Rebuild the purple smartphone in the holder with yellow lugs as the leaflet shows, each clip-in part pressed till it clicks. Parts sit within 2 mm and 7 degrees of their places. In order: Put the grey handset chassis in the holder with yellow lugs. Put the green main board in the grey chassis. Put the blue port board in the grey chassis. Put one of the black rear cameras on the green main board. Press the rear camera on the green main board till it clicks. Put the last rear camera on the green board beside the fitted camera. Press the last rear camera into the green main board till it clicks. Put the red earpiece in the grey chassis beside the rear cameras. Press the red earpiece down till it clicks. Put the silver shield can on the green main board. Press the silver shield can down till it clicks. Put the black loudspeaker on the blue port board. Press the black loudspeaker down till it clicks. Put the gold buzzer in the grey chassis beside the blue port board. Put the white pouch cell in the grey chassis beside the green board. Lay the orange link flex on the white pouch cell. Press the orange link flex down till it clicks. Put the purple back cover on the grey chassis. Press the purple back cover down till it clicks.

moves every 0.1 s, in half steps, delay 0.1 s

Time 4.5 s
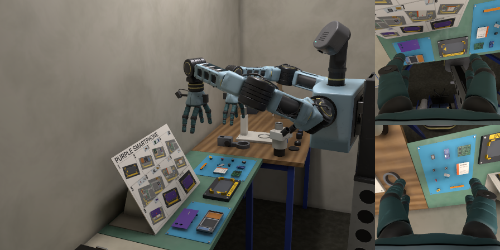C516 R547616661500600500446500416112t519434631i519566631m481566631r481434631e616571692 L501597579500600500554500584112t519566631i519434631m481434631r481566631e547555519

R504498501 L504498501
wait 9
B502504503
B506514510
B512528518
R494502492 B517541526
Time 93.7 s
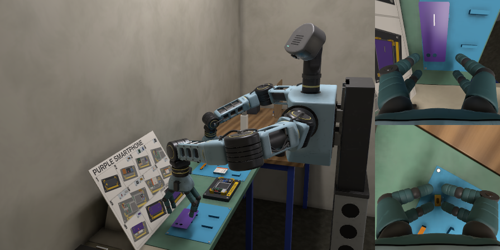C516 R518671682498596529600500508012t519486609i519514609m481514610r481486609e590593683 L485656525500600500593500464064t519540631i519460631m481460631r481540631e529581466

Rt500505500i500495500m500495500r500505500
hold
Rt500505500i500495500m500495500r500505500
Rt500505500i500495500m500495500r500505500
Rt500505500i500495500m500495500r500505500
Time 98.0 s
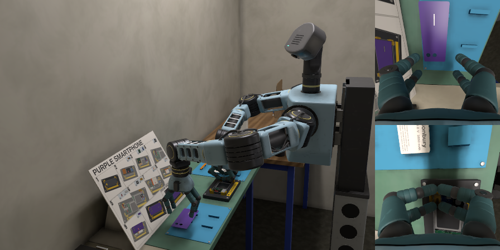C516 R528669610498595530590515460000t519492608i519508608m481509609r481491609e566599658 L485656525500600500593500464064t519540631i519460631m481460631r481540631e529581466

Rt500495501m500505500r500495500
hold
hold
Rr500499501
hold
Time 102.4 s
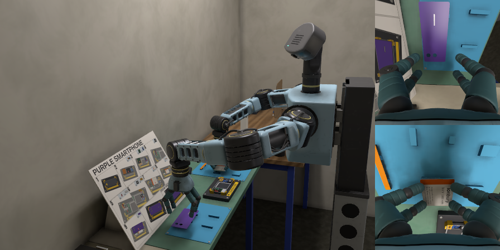C516 R528668635500600500596499470040t519472613i519528613m481528613r481472613e588598681 L485656525500600500593500464064t519540631i519460631m481460631r481540631e529581466

R501482455500406500500
R499486454500402500500
R501490455500402500500
R501492455498402500500
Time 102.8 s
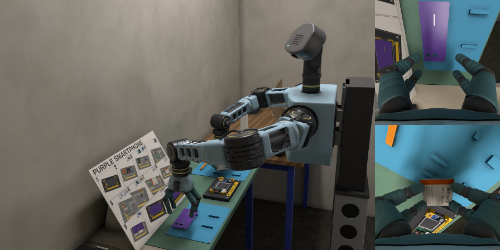C516 R528664628500600500597500524040t519472613i519528613m481528613r481472613e583595678 L485656525500600500593500464064t519540631i519460631m481460631r481540631e529581466

R501494455498402501500
R499494454498402501500
R501496455500402502500
R501496455500402500500
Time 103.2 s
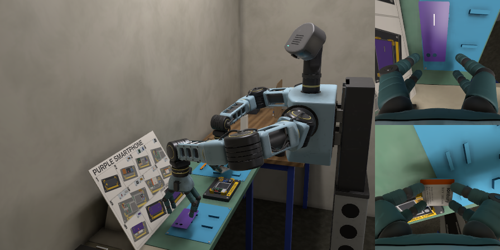C516 R527663620500600500566500575040t519472613i519528613m481528613r481472613e579595675 L485656525500600500593500464064t519540631i519460631m481460631r481540631e529581466

R501496455500402500500
R499496456500402500500
R499496456500402502500
R501496455498400501500
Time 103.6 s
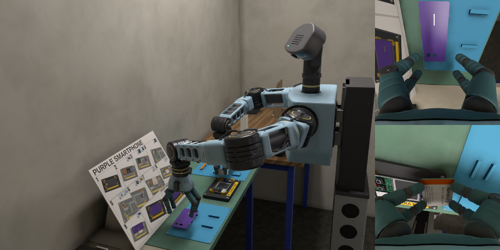C516 R527663612500600500513500599040t519472613i519528613m481528613r481472613e574594670 L484656525500600500593500464064t519540631i519460631m481460631r481540631e529581466

R501496455498400501500
R501498455498402500500
R501500457500404500500
R501504457500408500500
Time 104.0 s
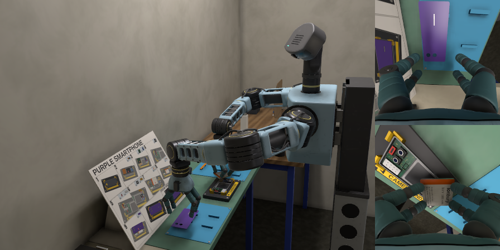C516 R527662604500600500454500589040t519472613i519528613m481528613r481472613e570593665 L485656525500600500593500464064t519540631i519460631m481460631r481540631e529581466

R502508461500418502500
R502512469500432502500
R502514478500448502500
R502516486498466500500
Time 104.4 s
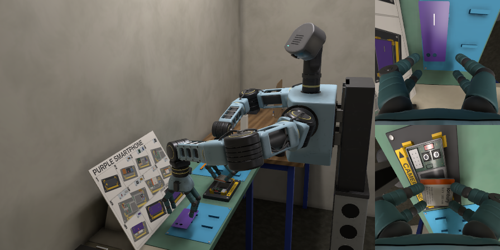C516 R526664597500600500416500555040t519472613i519528613m481528613r481472613e566594660 L484656525500600500593500464064t519540631i519460631m481460631r481540631e529581466

R502516492498482500500
R503510497500492500500
hold
hold
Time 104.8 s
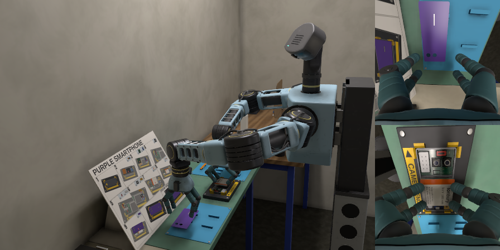C516 R526666594500600500409500541040t519472613i519528613m481528613r481472613e565595658 L484656525500600500593500464064t519540631i519460631m481460631r481540631e529581466

hold
R503504503
R503508503
R503510503
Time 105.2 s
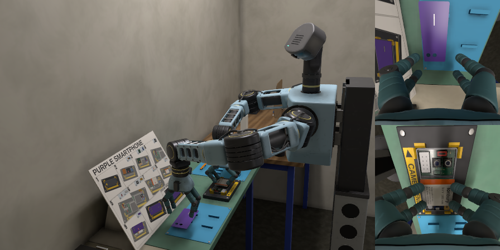C516 R526667594500600500409500540040t519472613i519528613m481528613r481472613e565595658 L485656525500600500593500464064t519540631i519460631m481460631r481540631e529581466

R502508500
R502506500
Rt500503499i500494498m500494498r500506498
Rt500501499i500498499m500498499r500502499
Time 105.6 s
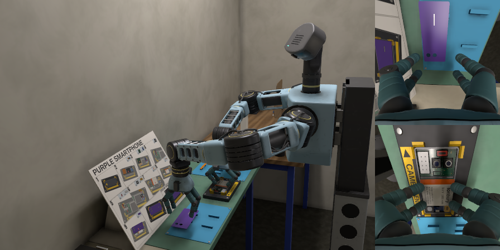C516 R526669595500600500409500541040t519472613i519528613m481528613r481472613e565596658 L484656525500600500593500464064t519540631i519460631m481460631r481540631e529581466

Rt500498502i500502502m500502502r500498502
hold
Ri500502501
Rm500501500r500499500
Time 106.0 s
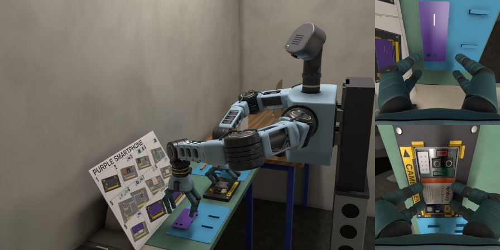C516 R526669595500600500409500541044t519470615i519530614m481530615r481470615e565596658 L485656525500600500593500464064t519540631i519460631m481460631r481540631e529581466

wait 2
R499486510t500508494i500491494m500492494r500508494
R496474524i500491495m500491495
R486474556t500508496r500508496
R475482589t500508498i500492498m500492498r500508498
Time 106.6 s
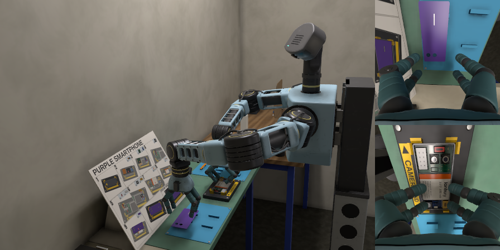C516 R526666597500600500409500540030t519477610i519523610m481523610r481476610e566595659 L484656525500600500593500464064t519540631i519460631m481460631r481540631e529581466

R467496620t500505499
R461504637t500505500i500494500m500494500r500505500
R459510644500500500500t500501500i500499500m500499500r500501500
R459510644t500502499i500497498m500497498r500503498
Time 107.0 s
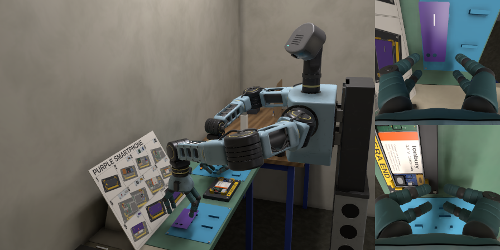C516 R519665617500600499409500541017t519483609i519516609m481517609r481483609e572593668 L485656525500600500593500464064t519540631i519460631m481460631r481540631e529581466

R462510641t500502500i500498500m500497500r500503500
R464510633t500502500i500497499m500497499r500503499
R469510614t500503499i500495498m500495498r500504498
R474510593t500501500i500499500m500499500r500501500
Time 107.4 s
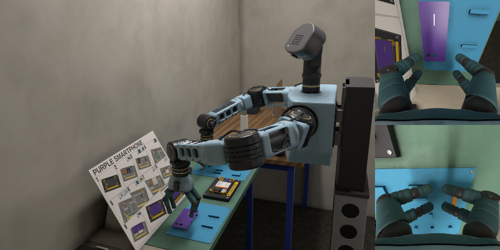C516 R512667641501600499409501540013t519486609i519514608m481514609r481486608e578593675 L485656525500600500593500464064t519540631i519460631m481460631r481540631e529581466

R483508566i500501501r500500501
R489506543
R496502524m500501501
hold
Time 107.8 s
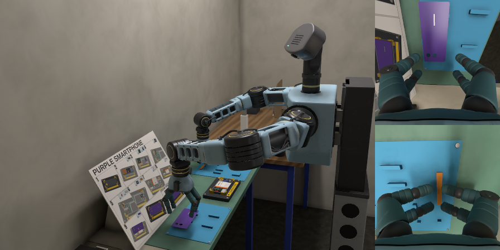C516 R509669653500600499409501541012t519486609i519514609m481513608r481486609e580594675 L485656525500600500593500464064t519540631i519460631m481460631r481540631e529581466

R501500502
hold
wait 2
R502510499
R500520498500498500500
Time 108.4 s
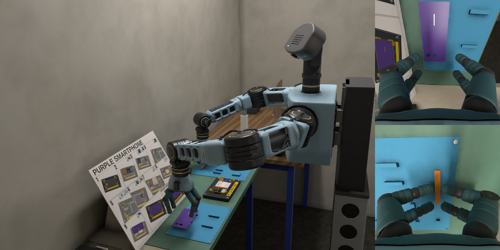C516 R509669653500600500409500541012t519486609i519514609m481513609r481486609e580594675 L485656525500600500593500464064t519540631i519460631m481460631r481540631e529581466

R500526498
R500522498
R502514500
hold
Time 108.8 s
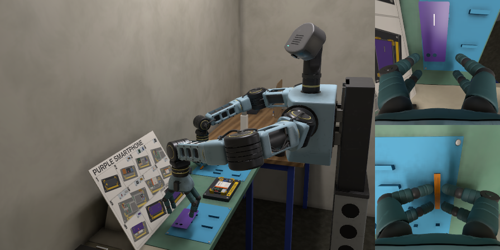C516 R508673653501600500408501540012t519486609i519514609m481513609r481486609e579596674 L484656525500600500593500464064t519540631i519460631m481460631r481540631e529581466

hold
Rt500505500i500495500m500495500r500505500
hold
Rt500505500i500495500m500495500r500505500
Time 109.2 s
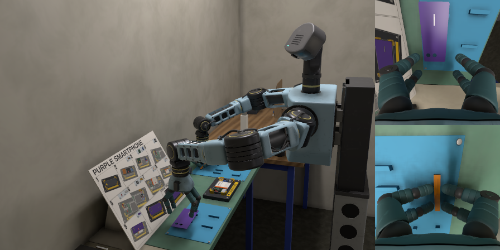C516 R508674653500600500408500540010t519487609i519514609m481513609r481487609e579596674 L485656525500600500593500464064t519540631i519460631m481460631r481540631e529581466

Rt500505500i500495500m500495500r500505500
Rt500505500i500495500m500495500r500505500
Rt500502500i500497500m500498500r500503500
Rt500501499i500498498m500498498r500502498
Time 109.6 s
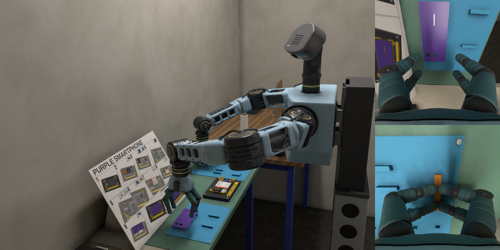C516 R508674653500600500408500540000t519493610i519508610m481508610r481492610e579596674 L485656525500600500593500464064t519540631i519460631m481460631r481540631e529581466

Rt500502496i500496495m500495495r500504495
Rt500504496i500494494m500494494r500506494
Ri500494495r500506495
R502496499m500494496
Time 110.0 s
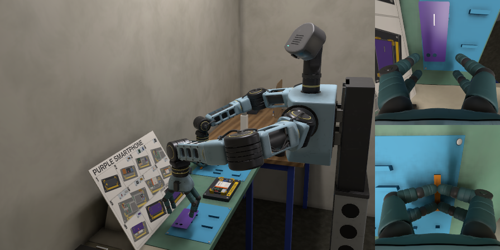C516 R508674653500600500408500540000t519492609i519508609m481507609r481492609e579596674 L484656525500600500593500464064t519540631i519460631m481460631r481540631e529581466

R504484493
R509472480e501478504
R520466447e496480501
R531468411e491484496
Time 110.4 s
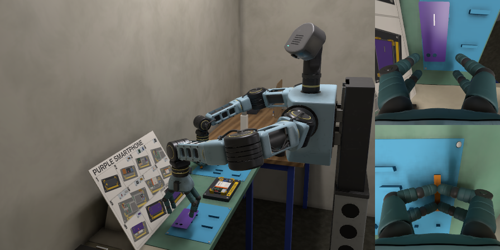C516 R509672652500600500408500540000t519492609i519508609m481507609r481492609e579595675 L484656525500600500593500464064t519540631i519460631m481460631r481540631e529581466

R539474380500500500500e485490488
R543482364
R545488357
R546490353
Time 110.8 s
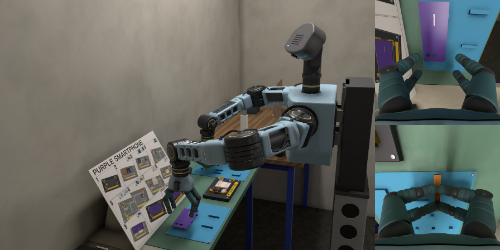C516 R514667634500600500408500540000t519492609i519508609m481507609r481492609e577592673 L485656525500600500593500464064t519540631i519460631m481460631r481540631e529581466

R545490357
R545492365
R540498384
R533504405
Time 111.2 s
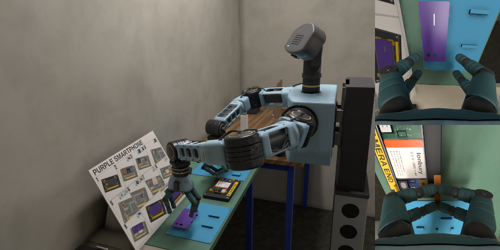C516 R522665608500600501408500540000t519492609i519508609m481507609r481492609e570593666 L484656525500600500593500464064t519540631i519460631m481460631r481540631e529581466

R522512438
R513516464
R506514485
R503506495
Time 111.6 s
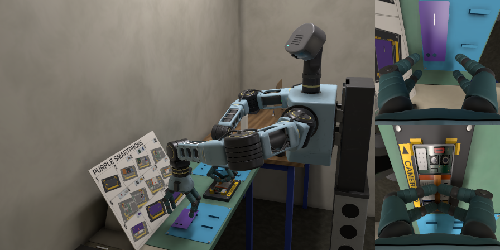C516 R526667595500600500408500540000t519492609i519508609m481507609r481492609e565594659 L484656525500600500593500464064t519540631i519460631m481460631r481540631e529581466

hold
hold
R504504501
R504508501500498502500
R504512501
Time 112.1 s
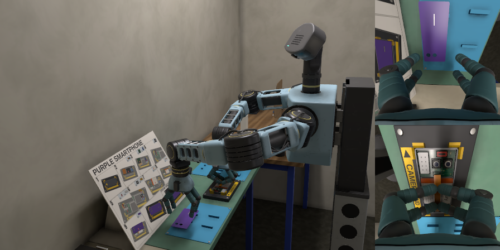C516 R526668594500600500408500540000t519492609i519508609m481507609r481492609e565595658 L485656525500600500593500464064t519540631i519460631m481460631r481540631e529581466

R504510501
hold
R502502500
Rt500502498i500497497m500497497r500503497
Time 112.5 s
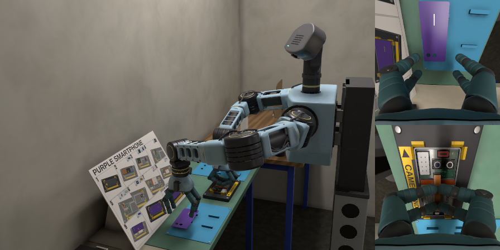C516 R526670594499600500408500539000t519492609i519508609m481507609r481492609e565596658 L485656525500600500593500464064t519540631i519460631m481460631r481540631e529581466

R502500500t500497499i500502499m500502499r500498499
Rt500494500i500506500m500506500r500494500
Rt500493501i500507501m500507501r500493501
Ri500506501m500507501
Rt500498501i500503501m500503501r500498501
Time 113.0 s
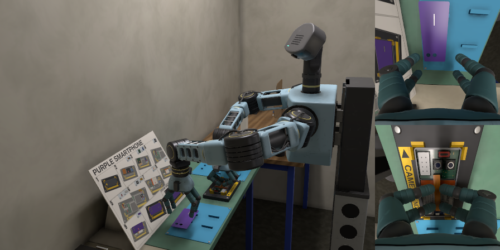C516 R526670594499600500408500539008t519487609i519512608m481511609r481488609e565596658 L485656525500600500593500464064t519540631i519460631m481460631r481540631e529581466

Ri500501500m500501500
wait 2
R500496502502500507500
R497492503505500512500
R492490506509500521500
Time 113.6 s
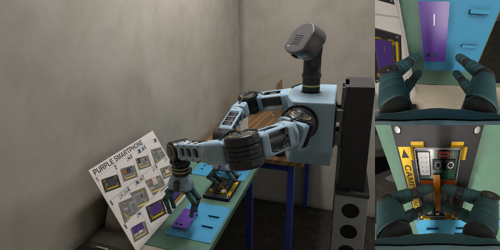C516 R526670594499600500408499539013t519485610i519514609m481514609r481486609e565596658 L484656525500600500593500464064t519540631i519460631m481460631r481540631e529581466

R490492506511500523500
R490494506511500523500
R495498505508500517500
R497500503
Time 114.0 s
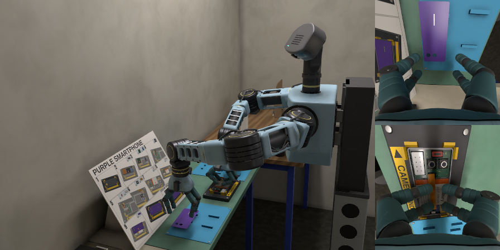C516 R524669595486599506409485539013t519485610i519514609m481514609r481486609e565594658 L485656525500600500593500464064t519540631i519460631m481460631r481540631e529581466

R500506502
R504514501
R506520500
R506524500r500499500
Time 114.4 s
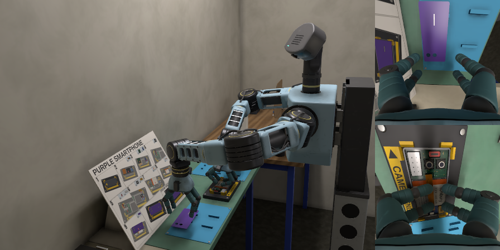C516 R523669596482598508410481538012t519486609i519514609m481514609r481487609e565594658 L485656525500600500593500464064t519540631i519460631m481460631r481540631e529581466

R504528501
R501526502r500496504
R499524504502500500500t500495505r500494505
Rt500494506r500493506
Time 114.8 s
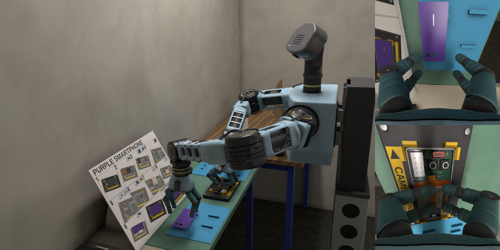C516 R524671595482598507410481538008t519490605i519514609m481514609r481490605e565595658 L485656525499600500593501464064t519540631i519460631m481460631r481540631e529581466

Rt500493507r500492507
Rt500492507r500491508
R499524504t500491508r500490509
R499526504t500490509r500489509
R499528504t500489509r500488510
Rt500488510r500487510
Rt500487510r500486511
Rt500487511r500485511
Rt500486511r500485512
R501530502t500485512r500484512
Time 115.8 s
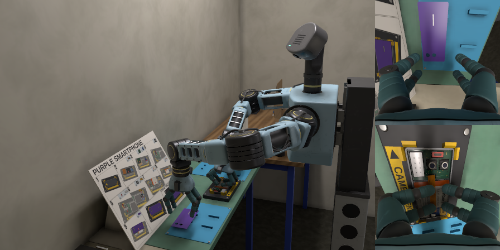C516 R524670595482598507410480538010t519489606i519514609m481514609r481489606e565595658 L485656525499600500593501464064t519540631i519460631m481460631r481540631e529581466

R501528502r500483512
R501520502t500484512r500482513
R501510504t500483512r500482513
R501500502r500481512
R501490502
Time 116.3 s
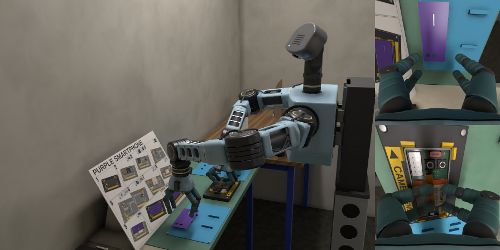C516 R523669596482598507410481538013t519486610i519514609m481514609r481486610e565594658 L485656525500600500593500464064t519540631i519460631m481460631r481540631e529581466

R504488501
R504486501r500489505
Rt500495502r500502499
R504494501t500507495r500507496
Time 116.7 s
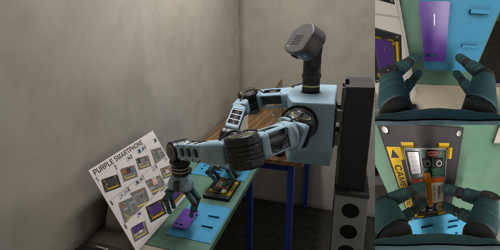C516 R523667596482598508410481538025t519473618i519514609m481514609r481472618e565593658 L484656525500600500593500464064t519540631i519460631m481460631r481540631e529581466

Rt500512492r500512493
Rt500511493r500510493
Rt500506496
hold
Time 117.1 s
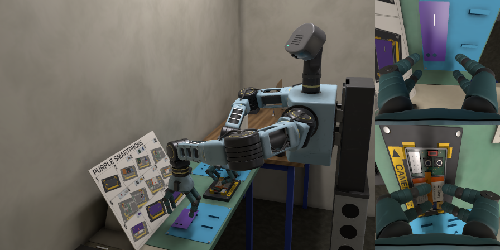C516 R523666596482598508410480538014t519484610i519514609m481514609r481484611e565592658 L484656525500600500593500464064t519540631i519460631m481460631r481540631e529581466

R504502499497500495500
R505504495494502490500
R508506492492502483500
R511508488489502479500
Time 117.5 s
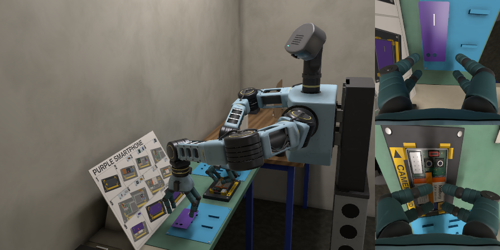C516 R524667595486599506409484539013t519486609i519514609m481514609r481485609e565592658 L485656525500600500593500464064t519540631i519460631m481460631r481540631e529581466

R511510488489502479500
R509512490490502481500
R508514494495500488500
R505514497498500493500
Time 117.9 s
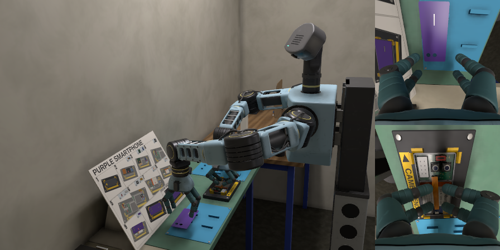C516 R525669593498600501409498540013t519486609i519514609m481514609r481485609e564595657 L484656525500600500593500464064t519540631i519460631m481460631r481540631e529581466

R504510501
hold
hold
R502500500t500505500i500495500m500495500r500505500
